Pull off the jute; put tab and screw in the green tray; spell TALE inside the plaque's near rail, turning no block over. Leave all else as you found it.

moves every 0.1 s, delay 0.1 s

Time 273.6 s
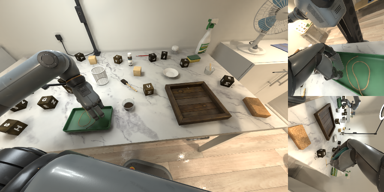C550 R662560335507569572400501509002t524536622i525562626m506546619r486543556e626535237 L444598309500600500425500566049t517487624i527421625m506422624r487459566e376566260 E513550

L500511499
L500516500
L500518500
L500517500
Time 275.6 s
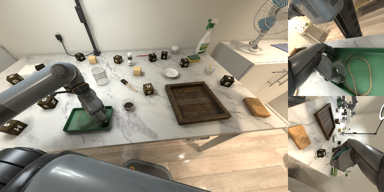C550 R662559335507569572400501509002t524536622i525562626m506546619r486543556e626535237 L444607309500600500425500566074t517499624i528409625m506408624r487459566e376568258 E513550

hold
Lm500499500
L500500499m500500501
L500496499
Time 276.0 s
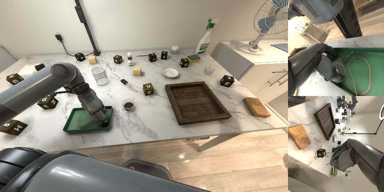C550 R662560335507569572400501509002t524536622i525562626m506546619r486543556e626535237 L444607309500600500425500566072t517497624i528410625m506408624r487459566e376569258 E513550

L500489500
L500475500m500502500
L500465499e499490506
L501461499
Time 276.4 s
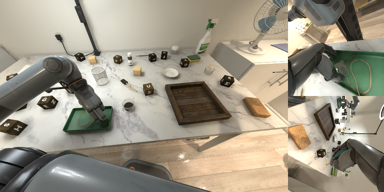C550 R662559335507569572400501509002t524536622i525562626m506546619r486543556e626535237 L444598308500600500425500566071t517497624i528410625m506409625r487459566e376566260 E513550

L501463500
L500474500
L500486500m500501500
L500494500
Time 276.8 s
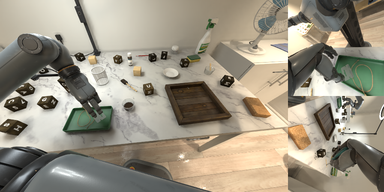C550 R662559335507569572400501509002t524536622i525562626m506546619r486543556e626535237 L445586308500600500425500566071t517497624i528410625m506409625r487459566e376563263 E513550

hold
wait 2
Li500499500m500501499
Lt500504501i500495501m500516495
Lt500510500i501490500m500532482
